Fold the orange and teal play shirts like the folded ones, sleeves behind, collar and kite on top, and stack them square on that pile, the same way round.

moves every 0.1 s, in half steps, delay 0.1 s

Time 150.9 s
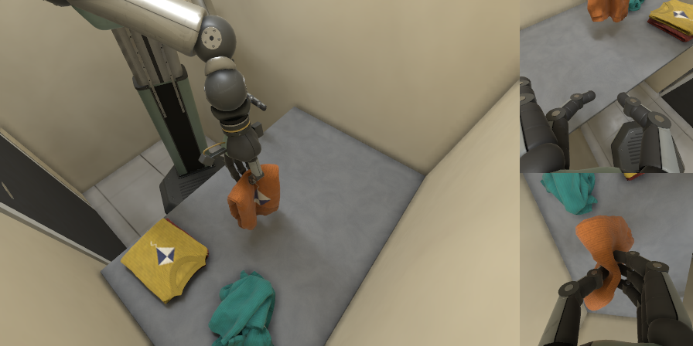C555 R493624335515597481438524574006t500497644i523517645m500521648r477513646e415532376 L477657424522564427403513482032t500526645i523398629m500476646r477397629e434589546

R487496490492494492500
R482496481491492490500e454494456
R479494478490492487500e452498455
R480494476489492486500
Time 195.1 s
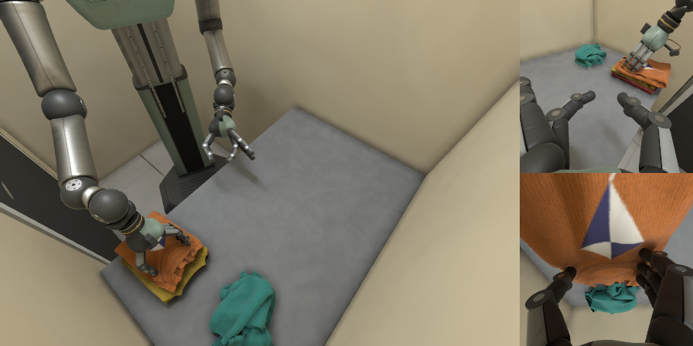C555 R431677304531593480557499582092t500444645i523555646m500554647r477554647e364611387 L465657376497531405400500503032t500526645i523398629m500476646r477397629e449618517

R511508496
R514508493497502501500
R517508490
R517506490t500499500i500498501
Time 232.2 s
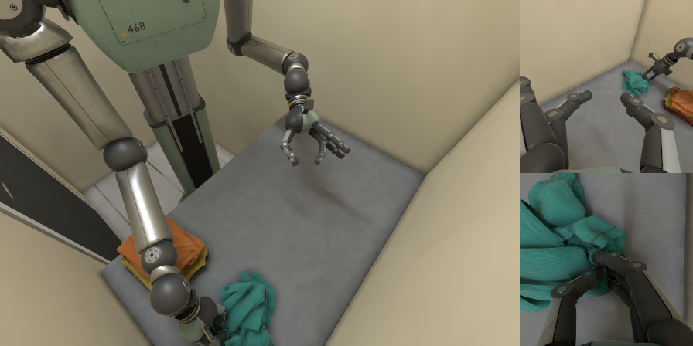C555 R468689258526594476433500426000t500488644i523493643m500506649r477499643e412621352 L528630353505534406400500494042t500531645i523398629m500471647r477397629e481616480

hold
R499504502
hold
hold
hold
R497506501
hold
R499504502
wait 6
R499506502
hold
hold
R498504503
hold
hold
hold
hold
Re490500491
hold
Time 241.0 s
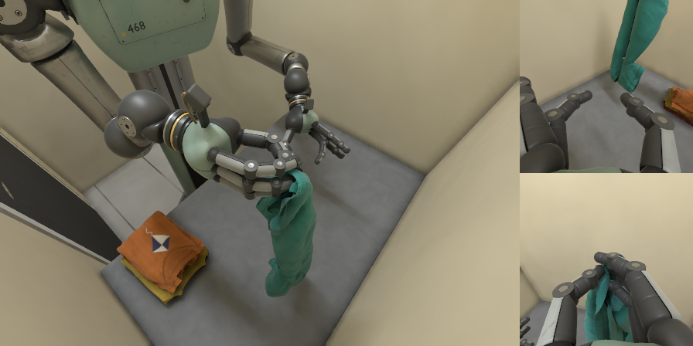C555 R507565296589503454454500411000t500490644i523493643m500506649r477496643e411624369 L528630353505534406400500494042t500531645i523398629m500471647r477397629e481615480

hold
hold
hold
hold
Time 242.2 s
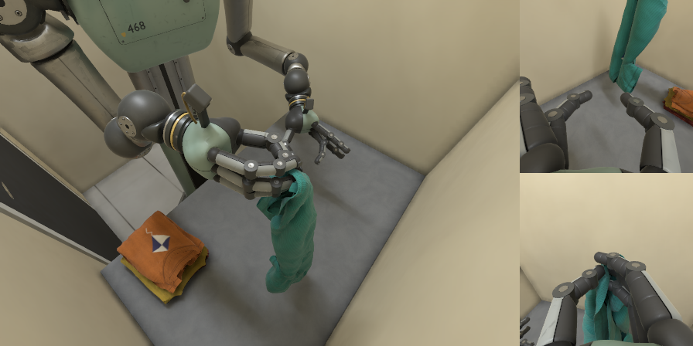C555 R507565296589503454454500411000t500490644i523493643m500506649r477496643e411624369 L528630353505534406400500494042t500531645i523398629m500471647r477397629e481615480

hold
hold
hold
hold
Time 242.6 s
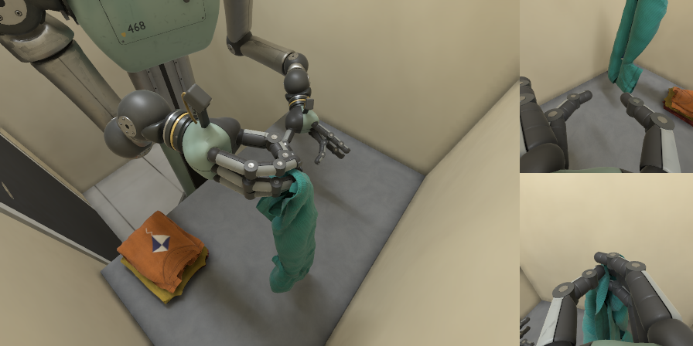C555 R507565296589503454454500411000t500490644i523493643m500506649r477496643e411624369 L528630353505534406400500494042t500531645i523398629m500471647r477397629e481615480

hold
hold
hold
hold
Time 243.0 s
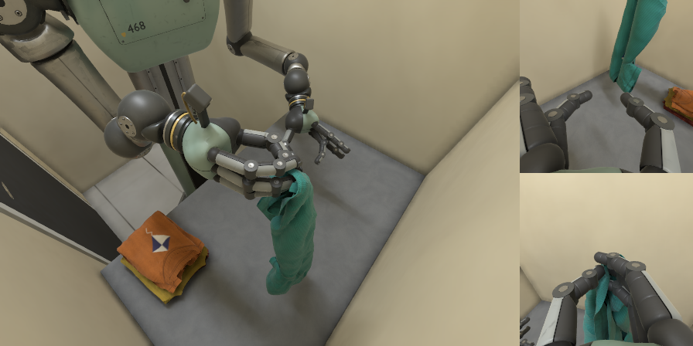C555 R507565296589503454454500411000t500490644i523493643m500506649r477496643e411624369 L528630353505534406400500494042t500531645i523398629m500471647r477397629e481615480

hold
hold
hold
hold
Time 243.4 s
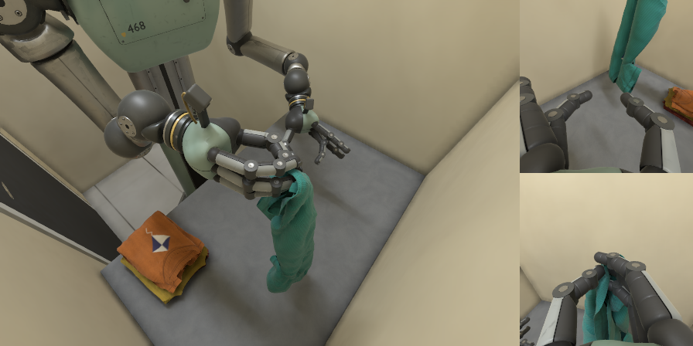C555 R507565296589503454454500411000t500490644i523493643m500506649r477496643e411624369 L528630353505534406400500494042t500531645i523398629m500471647r477397629e481615480

hold
hold
hold
hold
hold
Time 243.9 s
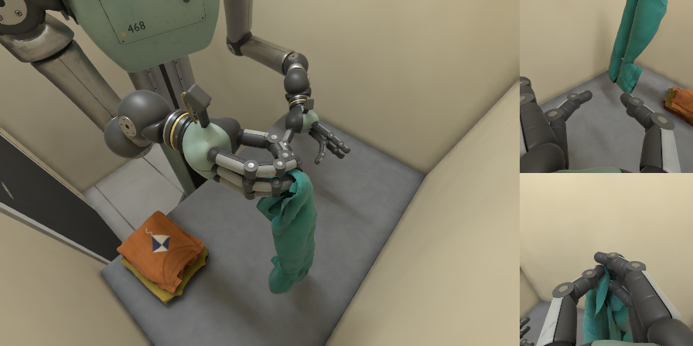C555 R507565296589503454454500411000t500490644i523493643m500506649r477496643e411624369 L528630353505534406400500494042t500531645i523398629m500471647r477397629e481615480

hold
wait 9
Le515496510
Le539486529
Le555478540
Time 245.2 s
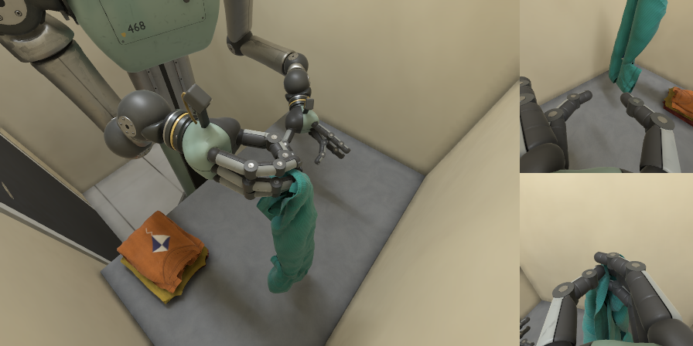C555 R507565296589503454454500411000t500490644i523493643m500506649r477496643e411624369 L528630352505534406400500494042t500531645i523398629m500471647r477397629e482615481

Le559474538
Le562472537
Le564472531
Le564470526
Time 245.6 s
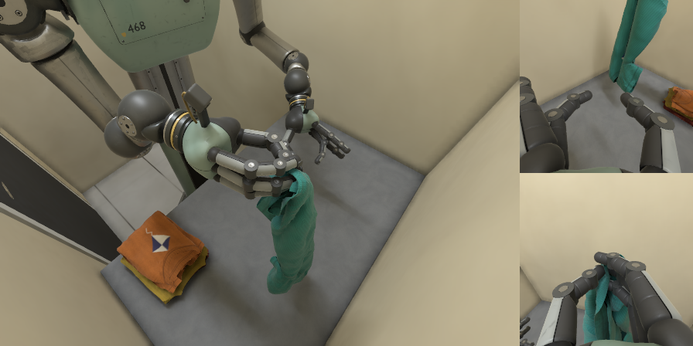C555 R507565296589503454454500411000t500490644i523493643m500506649r477496643e411624369 L528630353505535406400500494042t500531645i523398629m500471647r477397629e494610489

Le565468522
L496500499t500501500m500499500e558470518
L499498502500500500500t500505500m500495500
Lt500508500m500492500
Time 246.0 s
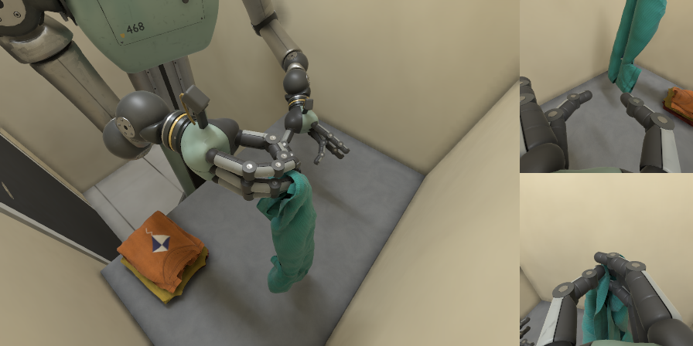C555 R507565296589503454454500411000t500490644i523493643m500506649r477496643e411624368 L528630352505534406400500494042t500531645i523398629m500471647r477397629e504605493

Lt500511500m500489500
Lt500512500m500488500
Lt500510500m500490500
Lt500507500m500494500
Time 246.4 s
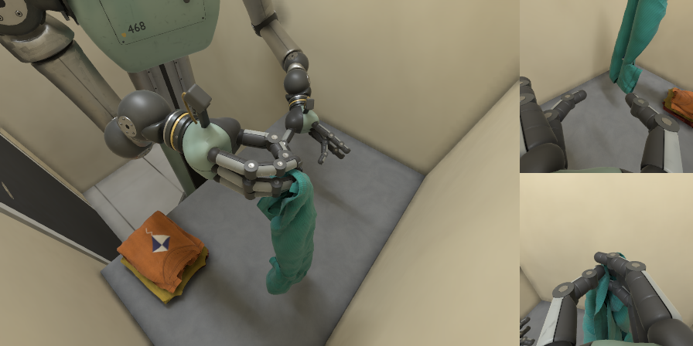C555 R507565296589503454454500411000t500490644i523493643m500506649r477496643e411624369 L528630352505534406400499494062t500540645i523398629m500460647r477397629e504605493

hold
hold
hold
hold
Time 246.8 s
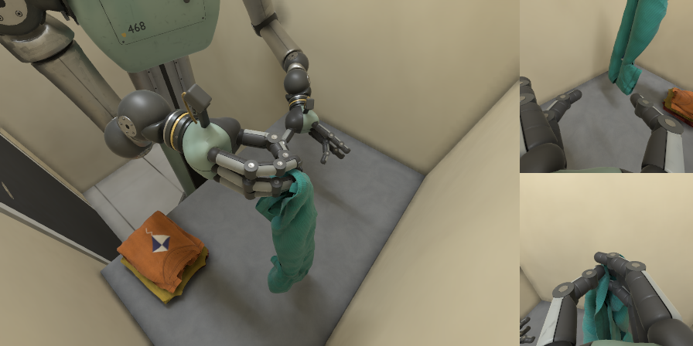C555 R507565296589503454454500411000t500490644i523493643m500506649r477496643e411624369 L528630352505534406400499494074t500546645i523398629m500455647r477397629e504605493

hold
hold
hold
hold
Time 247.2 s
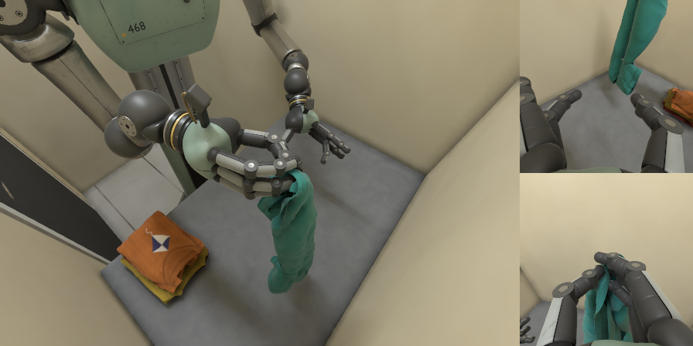C555 R507565296589503454454500411000t500490644i523493643m500506649r477496643e411624369 L528630352505534406400499494074t500547645i523398629m500455647r477397629e503605493

hold
Re483502482
Re475504473
hold
hold
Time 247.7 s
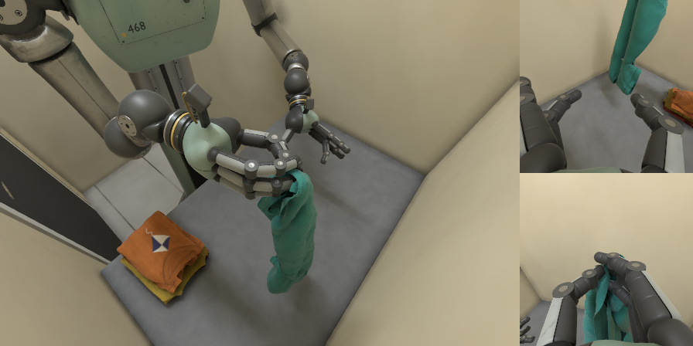C555 R507565296589503454454500411000t500490644i523493643m500506649r477496643e408624366 L528630352505534406400499494074t500547645i523398629m500455647r477397629e503605493

hold
B498499501
B490492507
B478482515
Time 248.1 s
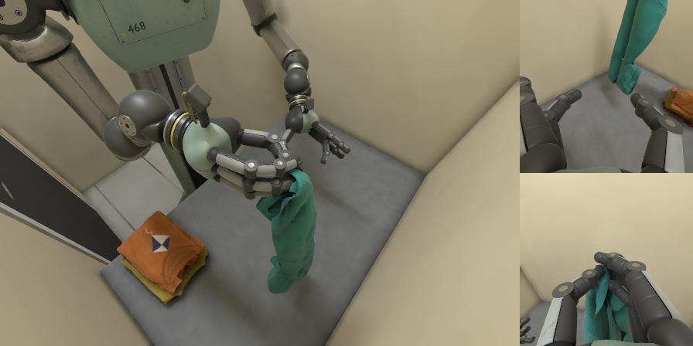C555 R507565296589503454454500411000t500490644i523493643m500506649r477496643e407625365 L528630352505534406400499494074t500547645i523398629m500455647r477397629e503605493

B466473522
B460469525
B459467527
B462470525
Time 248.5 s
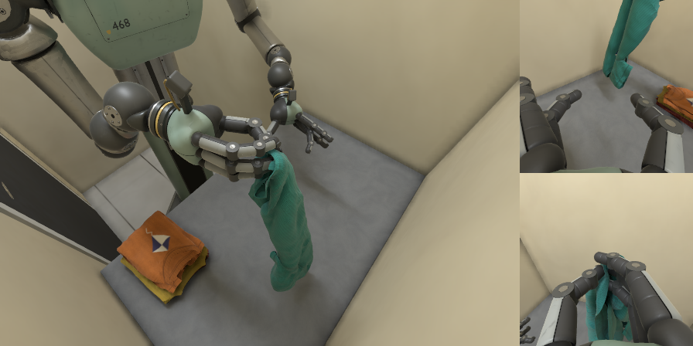C555 R499565306591503460460500409000t500490644i523493643m500506649r477496643e395625369 L516630363511534407401499488074t500547645i523398629m500455647r477397629e483605503

Rt500508496i500502500m500487494r500501500 B471477520
Rt500504499i500504502m500490496r500504502 B484487511
hold
Rt500504498
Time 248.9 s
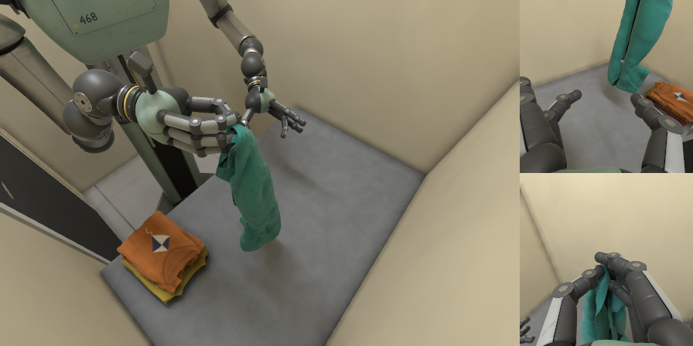C555 R488564316594503465465500406000t500489644i523494644m500506649r477497644e383625372 L502629374517534407402500482074t500547645i523398629m500455647r477397629e463606510

Ri500501500
hold
hold
hold
